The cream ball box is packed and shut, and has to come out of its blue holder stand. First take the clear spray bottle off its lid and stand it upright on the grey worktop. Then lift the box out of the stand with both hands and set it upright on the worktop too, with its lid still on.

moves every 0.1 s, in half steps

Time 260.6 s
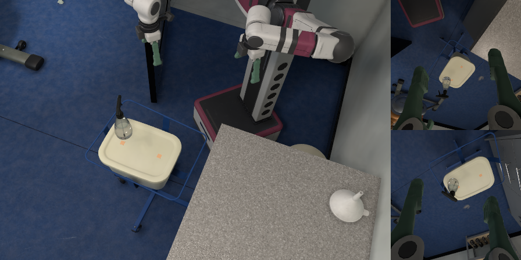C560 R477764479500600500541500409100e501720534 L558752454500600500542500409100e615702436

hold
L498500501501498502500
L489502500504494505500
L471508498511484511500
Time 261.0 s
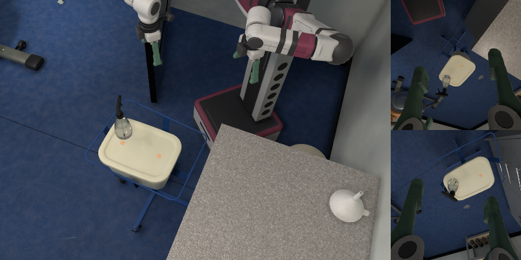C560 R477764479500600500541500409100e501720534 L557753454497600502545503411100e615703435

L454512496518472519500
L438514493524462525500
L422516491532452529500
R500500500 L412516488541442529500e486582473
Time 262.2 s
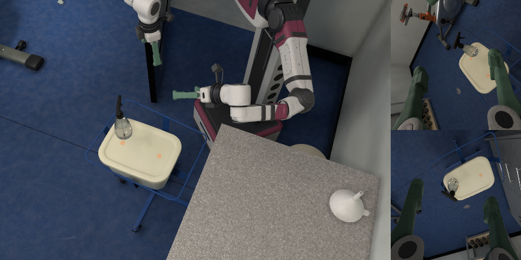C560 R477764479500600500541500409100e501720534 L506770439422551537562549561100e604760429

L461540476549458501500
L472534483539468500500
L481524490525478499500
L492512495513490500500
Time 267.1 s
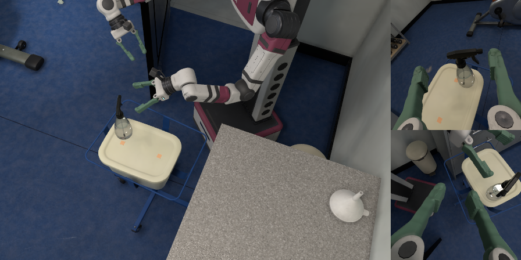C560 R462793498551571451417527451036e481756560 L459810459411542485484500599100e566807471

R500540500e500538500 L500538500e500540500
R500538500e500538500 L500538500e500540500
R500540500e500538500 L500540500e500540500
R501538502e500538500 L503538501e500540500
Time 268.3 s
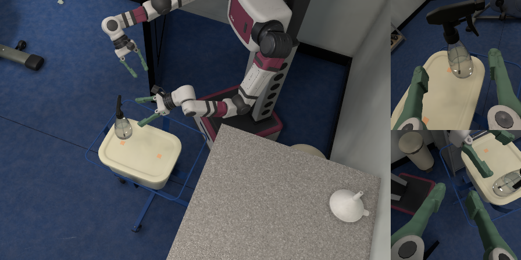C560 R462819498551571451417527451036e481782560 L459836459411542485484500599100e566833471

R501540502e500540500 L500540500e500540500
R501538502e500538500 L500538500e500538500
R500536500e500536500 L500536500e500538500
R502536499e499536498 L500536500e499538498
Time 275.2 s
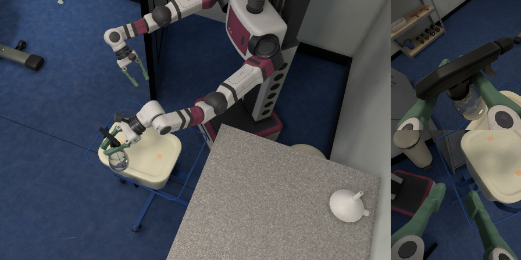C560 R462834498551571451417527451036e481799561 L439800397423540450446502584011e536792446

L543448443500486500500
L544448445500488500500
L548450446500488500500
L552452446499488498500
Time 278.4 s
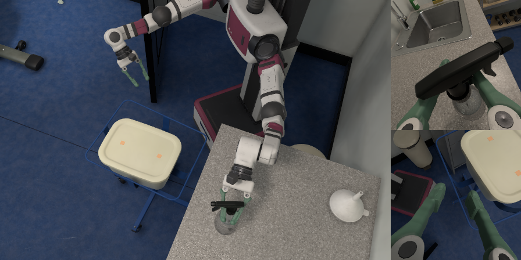C560 R462834498551571451417527451036e481799561 L540772328474540412404502529011e583774424

L501504504
hold
hold
hold
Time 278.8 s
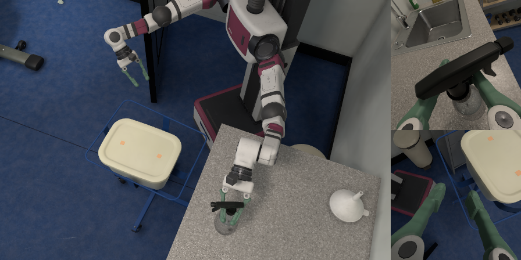C560 R462834498551571451417527451036e481799561 L541773328474540412404502529011e583775424

hold
hold
L501494504
L502494506
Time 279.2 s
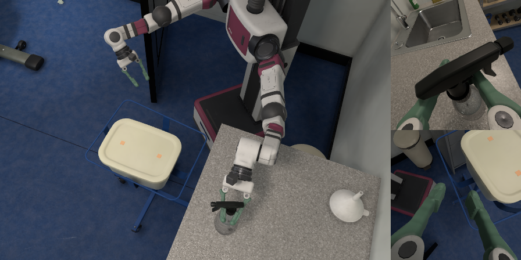C560 R462834498551571451417527451036e481799561 L541772329474540412404502529011e584775424

hold
hold
L501496502
hold
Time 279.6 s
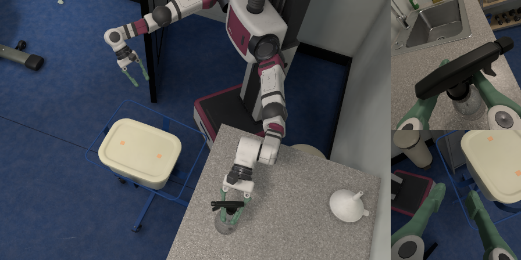C560 R462834498551571451417527451036e481799561 L541772329474540412404502529011e584775424

L501498504
L501500504
L501500502
L501502502500500500519
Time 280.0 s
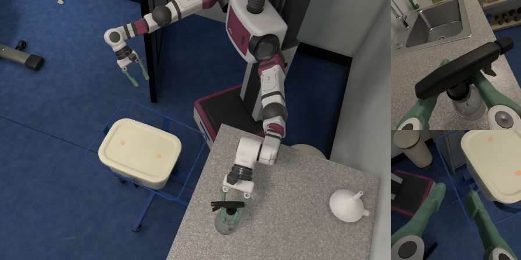C560 R462834498551571451417527451036e481799561 L541773329474540412404502529011e584775424

hold
L501502502
hold
hold
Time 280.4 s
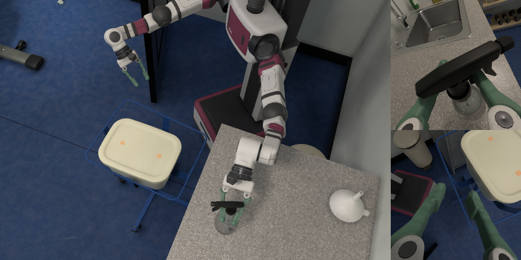C560 R462834498551571451417527451036e481799561 L541773329474540412404502529022e584775424

hold
hold
L501502502
L503504501
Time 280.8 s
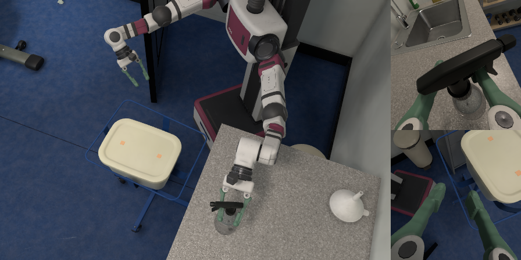C560 R462834498551571451417527451036e481799561 L541773329474540412404502529030e584776424

hold
hold
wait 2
L500500500
L499502498
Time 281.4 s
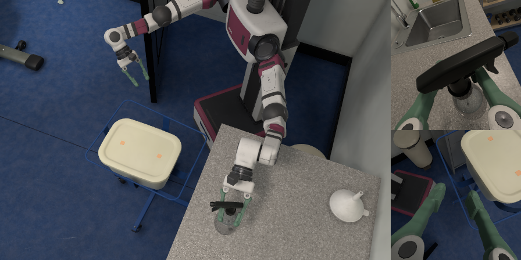C560 R462834498551571451417527451036e481799561 L541774329474540412404502529030e585776424

hold
hold
hold
R500500500500502500500 L503494507500500500506
R499500498499504498503 L506492515500500500507
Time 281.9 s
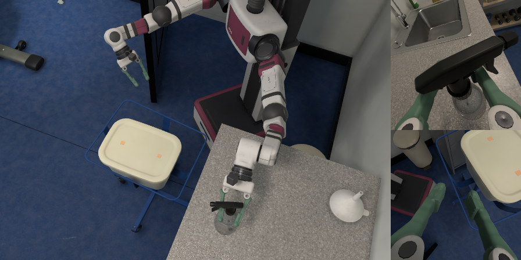C560 R462834498551571451417527451036e481799561 L541774329474540412404502529030e585776424

R499502498500506496500 L508490522
R497502497500508496506 L509486529
R496502495500512494500 L513480536
R496502495499516492500 L514478544
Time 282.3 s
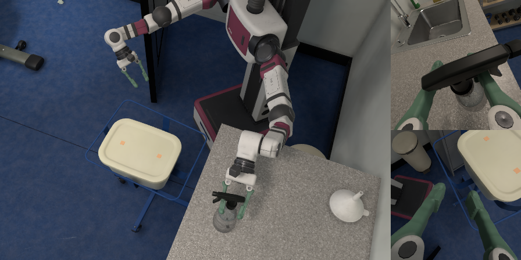C560 R461834497551569448415530457039e481800561 L543771335475540412404502529037e592777424

R495502493498520490500 L515474550
R493502492500522487500 L510472556503502501504
R493502492499522485500 L490474564510506505500
R493504492499522485500 L465478571519512510500
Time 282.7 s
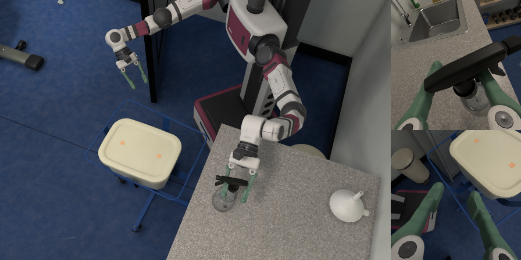C560 R460835495548564440412538471042e482804563 L544767347473542414405500531042e600774425

R490504491499524485500 L441482571525516514500
R489504489499522485500 L428488570527520515500
R489504489499522485500 L420494564527522515500
R490504491499522485500 L415500558527522515500
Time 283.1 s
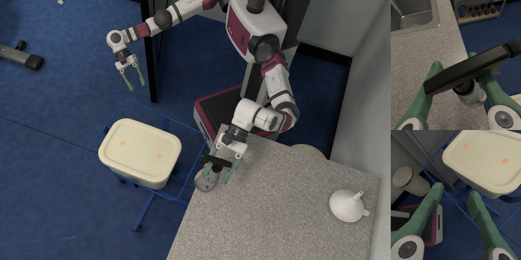C560 R458836492544559432414548486042e482807564 L529765361456553428411484542042e592774424

R490502491499522485500 L408508550525522516500
R489502489499522485500 L402514545523522517500
R489504489499522485500 L400520542523522517500
R490504491499522485500 L401522537522520518500
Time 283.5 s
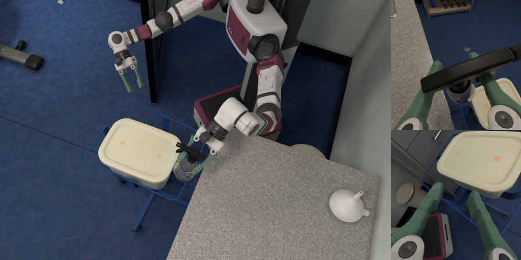C560 R455837490538554425418558500042e483811565 L507768371439559447422465551042e577777424

R490504491500522483500 L400524535519518516500
R490502491498522484500 L401526537517518517500
R488502492499522485500 L403528537517516517500
R488502492499522485500 L405530536516514515500
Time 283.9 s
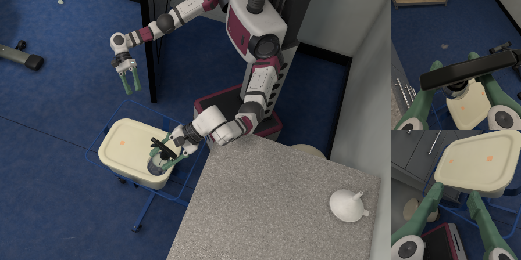C560 R453838488531549419427567513042e485815566 L485775378426557464434449555042e564779428

R490504491498522484500 L407532537515512516500
R488504492498522484500 L410536538515510518500
R488502490499522485500 L412538539513506518500
R488502492499522485500 L415540541513504517500
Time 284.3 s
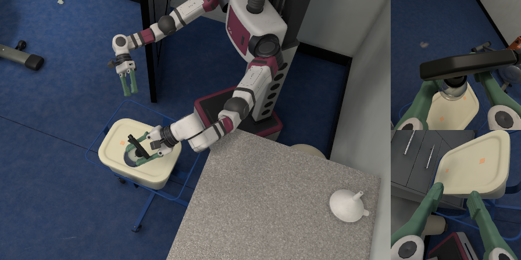C560 R450839485523546414439576524042e486818566 L464784386417551477445435553042e552781433

R488502492498520484500 L418544544513504517500
R488502492496520484500 L420546547511502517500
R490504491496522484500 L424552548511498517500
R488504492498522484500 L430556548511496517500
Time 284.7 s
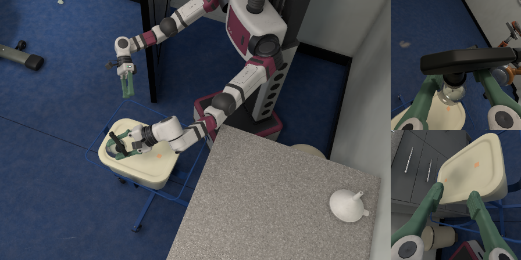C560 R447840483514542410454583531042e488821567 L445795397411543482455425548042e541786441

R488502492498522484500 L438562551513496517500
R489502493498522484500 L444566551513494518500
R489504493496520484500 L455572551511492519500
R488504492496520484500 L468580551513492518500
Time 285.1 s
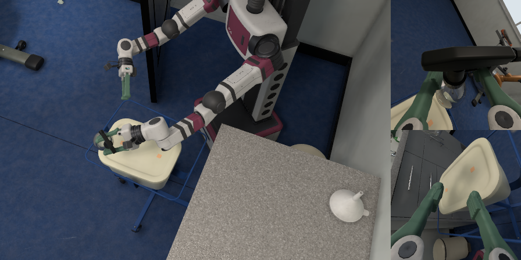C560 R445840481505539408470588536042e490824567 L433810408407532482463416539042e534796449

R488504492496522484500 L488586547514492520500
R489502493497520486500 L510588543514492520500
R492502495498518488500 L532582539511496519500
R493500494498516488500 L547570534511498517500
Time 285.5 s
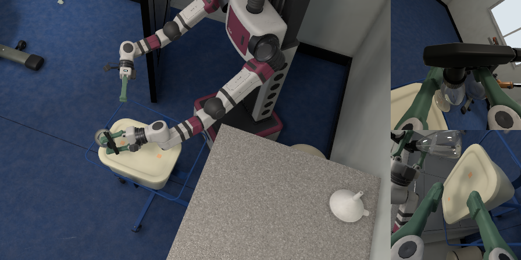C560 R442841479495537407486592538042e492826566 L433830418404520480474408529042e539819456

R494500496496512491500 L548552527510498515500
R495500498498510494500 L543536522507498512500
R496500501499506496500 L532522516505498509500
R498498501499504496500 L521510509504500505500
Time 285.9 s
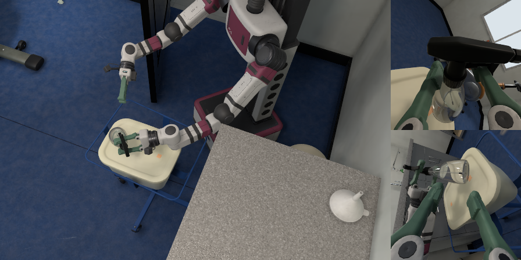C560 R441842478490536407495593537042e493827566 L442840422403513479482405524042e549834461

L508502505
L503500503501500502500
hold
hold
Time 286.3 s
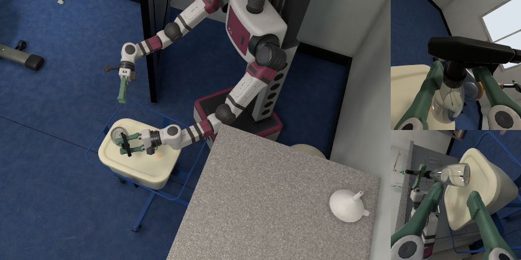C560 R440842478490536407496593537042e493827566 L444840423403512479483404524042e550835461

L500496500
hold
hold
R503498501
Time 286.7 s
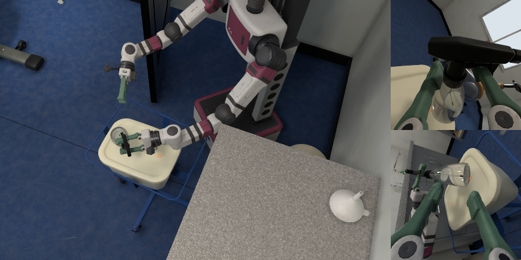C560 R440842478490536407496593537042e493827566 L443840423403512479483404524042e550835461

hold
hold
hold
L501498502503500501460
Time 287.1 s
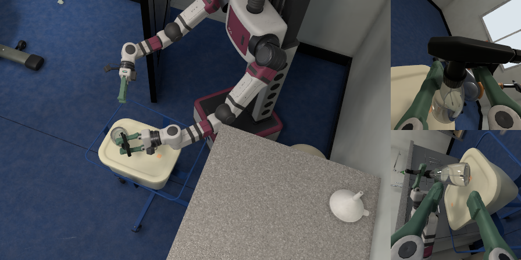C560 R441842479490536407496593537042e493828566 L443840423403512479483404524042e550835461

R501498502 L501498502503500501460
L501498502502500499460
hold
L502496499501500502463
